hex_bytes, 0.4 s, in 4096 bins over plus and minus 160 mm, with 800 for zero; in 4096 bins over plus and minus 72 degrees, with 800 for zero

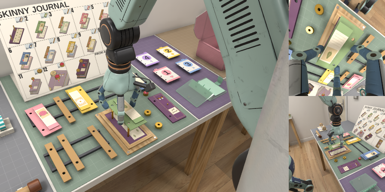R -38 509 544, 1 100 0, -79 1 -62, 76, tips 0 -46 147, 41 24 147, -39 23 147. Base. Camera 582, 5 64 77, 100 -7 0

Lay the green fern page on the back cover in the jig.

8047FB8698007FF80E922800800800800800800800800800800800800
